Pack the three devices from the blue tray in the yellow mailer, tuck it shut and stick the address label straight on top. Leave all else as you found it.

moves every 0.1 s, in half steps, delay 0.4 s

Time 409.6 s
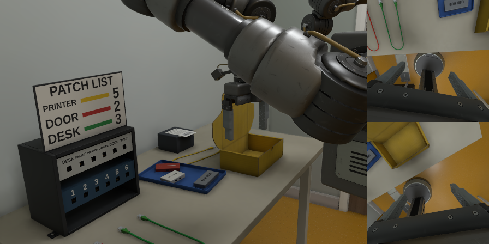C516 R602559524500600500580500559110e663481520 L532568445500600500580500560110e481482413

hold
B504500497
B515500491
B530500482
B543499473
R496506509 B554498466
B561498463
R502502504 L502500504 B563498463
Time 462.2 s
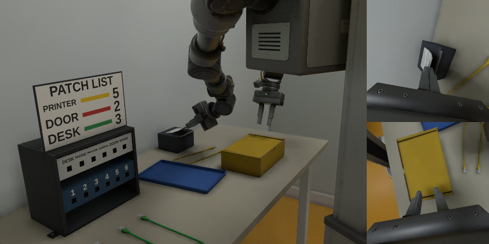C516 R571597562477593470421500561030e635495566 L497599585436556553542583463000e505524503

L543486475483550489500
L545488472487552487500
L551488466492554487500
L557488461495554489500e440458482
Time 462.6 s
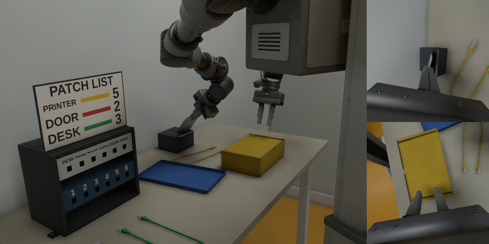C516 R571597561477593470421500561030e635495566 L503591581454566560536575444000e490517503

L564490453498554492500e452466483
L577492445504554493500e457476481
L589496434508554491500e464492479
L594498430513552492500e476504482
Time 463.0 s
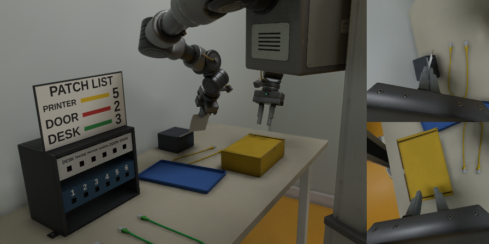C516 R571597562477593470421500561030e635495566 L512588575482573566518568429000e476509500

L593498432517550492500e482512483
L593502432519550493500e483540475
L590506432523548494500e482566462
L582512437526544493500e487588451
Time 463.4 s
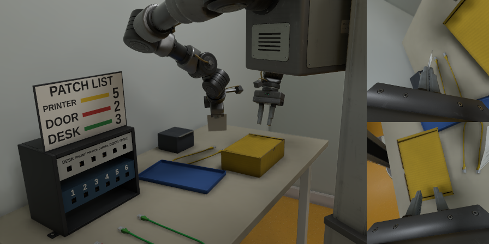C516 R571597562477593470421500561030e636495566 L528587564511571569495570429000e467504496

L573518440525538495500e496590452
L554516454520528494500e500578457
L534512470515516495500e501560462
L517508485508508498500e499536476
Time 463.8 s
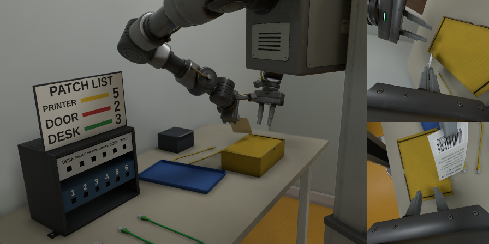C516 R571597562477593470421500561030e635495566 L546588550537561570476579444000e463510492

hold
hold
hold
hold
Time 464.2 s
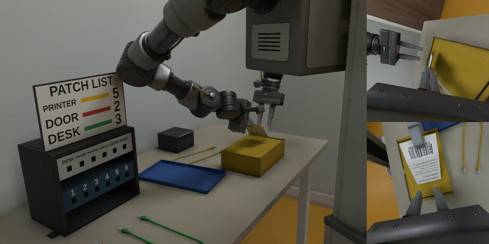C516 R571597562477593470421500561030e636495566 L555590542551550570471586459000e463525483

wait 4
L498512499
R498500499 L496526495
R494504494500498500500 L490538489
R487508487500496500500 L487544484
R482516476 L486546481
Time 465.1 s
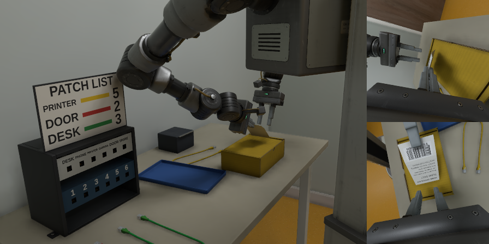C516 R571597562477593470421500561030e636495566 L555591542551550570470587460000e463527482

R476522467 L488544485
R474528464 L490536489
R475532465 L495528489
R479538470 L496518495e500518481
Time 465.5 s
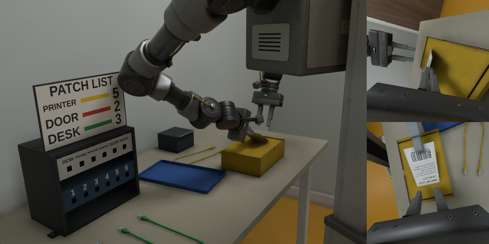C516 R569598560477593470420500559030e634496566 L554599539551550570470586460000e463531479

R482538476 L499512497e500516481
R490532486 Le499510487
R496524492
R500514500
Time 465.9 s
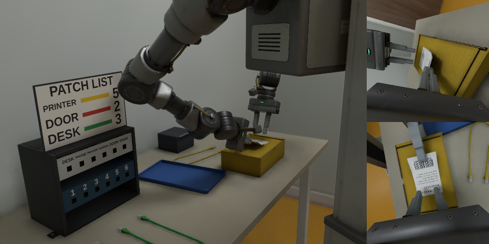C516 R564604553478593470419500559030e630501565 L552606537551550570470587460000e464536476

L500498500
hold
hold
L500500500500500500512
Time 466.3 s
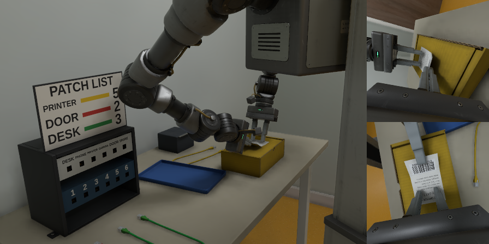C516 R562610551477593470420500559030e626506564 L552607537551550570470587460000e464539473

hold
hold
hold
L498500499
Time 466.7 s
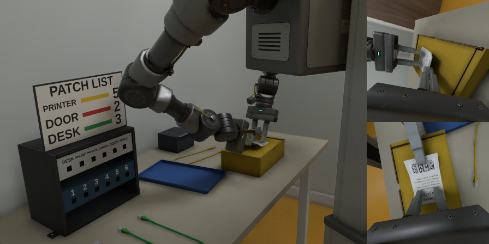C516 R562610551477593470420500559030e627506564 L552606537551550570470587460002e464539473

L490496489
L483492475
L470490451
R500500500 L465490434500500500505
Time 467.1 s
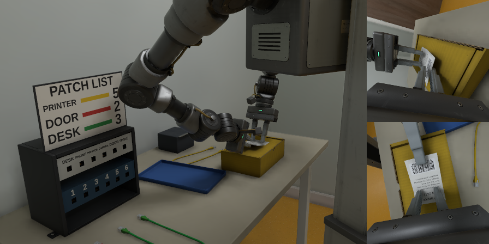C516 R562610551477593470420499559030e626506564 L552606537551550570470587460012e464539473

R500492500 L468488417
R496482492 L477480408500500500519e457512419
R480484472 L490470405
R467492452 L500466409501500498511
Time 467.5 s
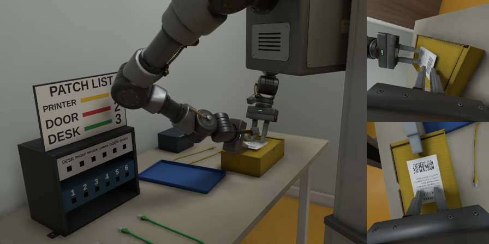C516 R562610551477593470419499559030e626506564 L548605531551550570470586460012e460538469

R471508457 L505468427
R485518478 L504476450
R496518495 L504486476
hold
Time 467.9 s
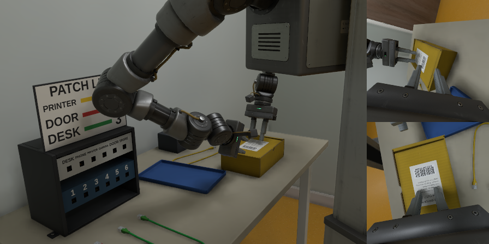C516 R560608547477593470420500559030e626505564 L544600512551551570470586459039e451539455

R500492500 L504498501
R496482495e495484504
R479482474
R467494455
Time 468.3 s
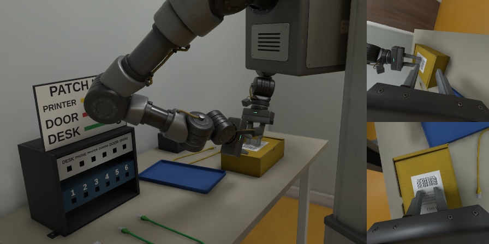C516 R557610543477593470419500559030e622508563 L544596503551550570470587460042e449541446

R473510461
R487518480
R497516493
R499508497
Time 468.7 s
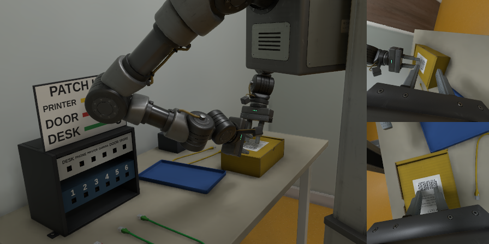C516 R554607540477593470420500559030e621506563 L544596503551550570471587460042e449541446

R500504500
hold
hold
R501474503
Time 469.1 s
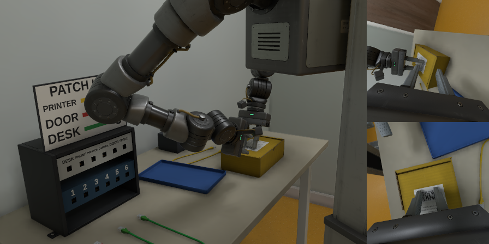C516 R551610536477593470420500559030e618509561 L544596503551550570471587460042e449541446

R506444509
R519422529 L500500500
R538420549e542432523
R552428570
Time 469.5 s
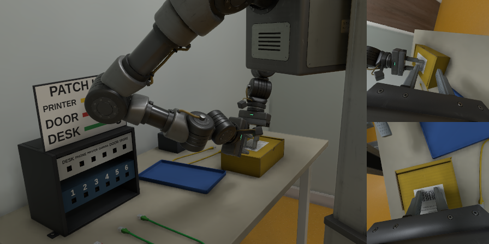C516 R551610535477593470420500559030e618510561 L544596503551550570471587460042e449541446

R561442583
R562460584
R557470578
R541482558
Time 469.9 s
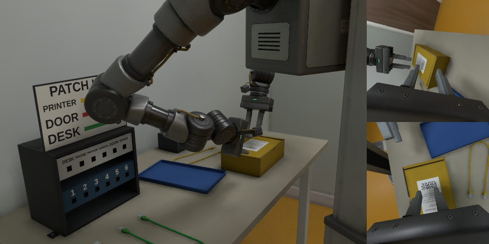C516 R556595542477593470420499559030e624500565 L544596503551550570471587460042e449541446

R526488536
R512496518
hold
R500500500
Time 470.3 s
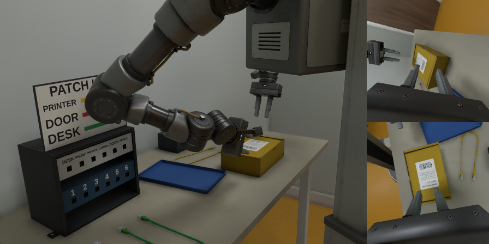C516 R568587558477593470420499560030e635490567 L544596503551550570471587460042e449541446

hold
hold
hold
hold
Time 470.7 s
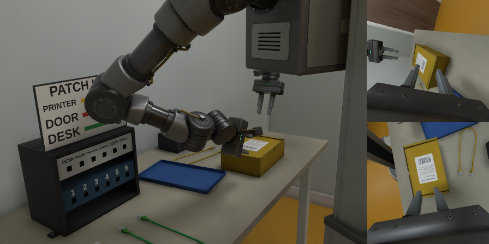C516 R571586562477593470420500559030e638489567 L544596503551550570471587460042e449541446

hold
hold
hold
hold
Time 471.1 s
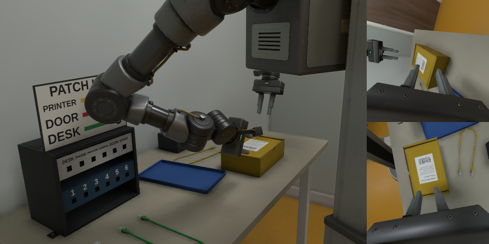C516 R571586562477593470420500559030e638489567 L544596503551550570471587460042e449541446

hold
hold
hold
hold
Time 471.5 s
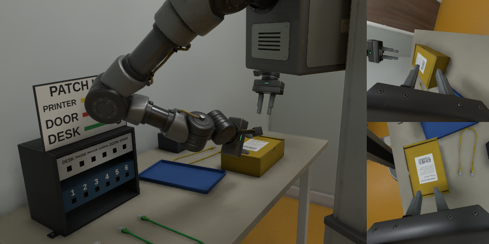C516 R571586562477593470420500559030e638489567 L544596503551550570471587460042e449541446

done
